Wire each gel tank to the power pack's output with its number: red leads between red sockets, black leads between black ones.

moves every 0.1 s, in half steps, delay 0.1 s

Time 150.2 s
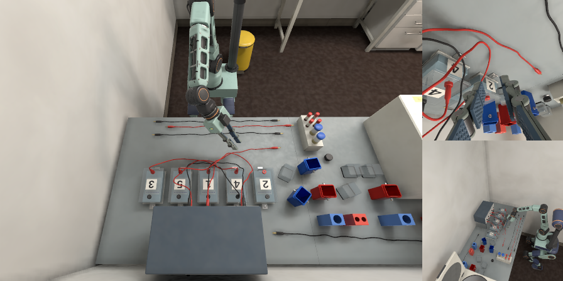C563 R532688347556578472540503592027e492599446

R625516519503466504500
R623520518503466504500
R618524516503468504500
R602536513503472504500
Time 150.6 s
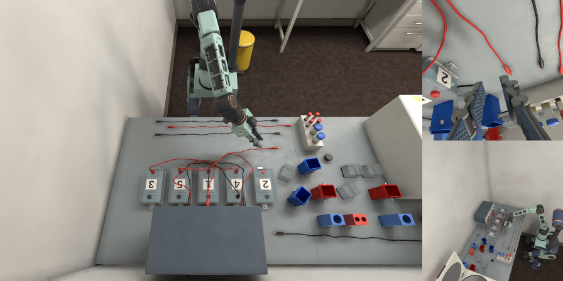C563 R559692351558580489515502599027e495603434

R581546511502476502500
R554550505500482502500
R533546502500488500500
R516528501
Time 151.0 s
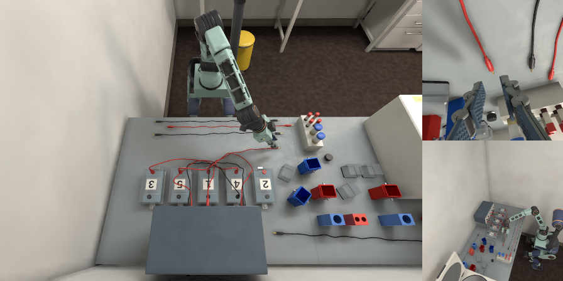C563 R575701353557582500499501600027e498609423

hold
hold
R498500498
hold
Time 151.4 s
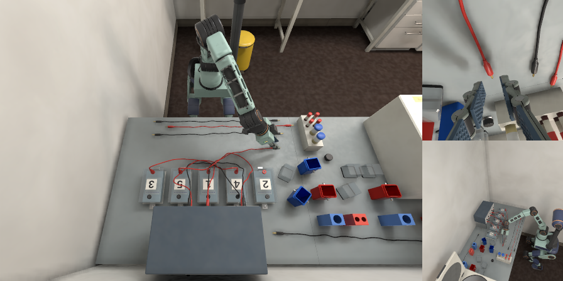C563 R576704353558582501498501600027e498609422

hold
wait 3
R504524497500496502496
R508544497500494502500
R506544499500496500500
